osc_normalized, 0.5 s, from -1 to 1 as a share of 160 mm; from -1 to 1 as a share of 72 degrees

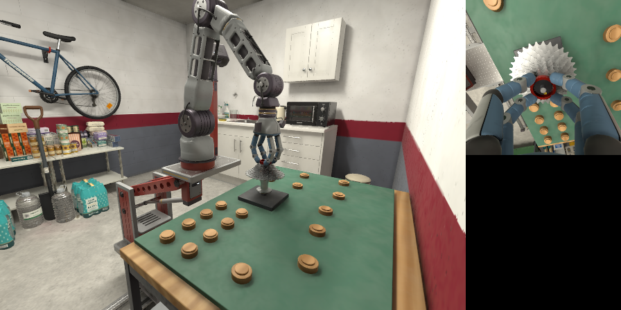R 653 -14 164, 1 0 -100, 97 -25 1, 21, tips 19 -19 146, 18 18 146, -18 18 146, -18 -18 146. Camera 994 -657 359, -59 77 -24, 80 61 1

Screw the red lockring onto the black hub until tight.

[0.002, 0.002, -0.002, 0.005, 0.003, -0.817, 0.90, 0.000, 0.000, 0.000, 0.000, 0.000, 0.000, 0.000, -0.007, -0.002, 0.000, 0.000, 0.000]
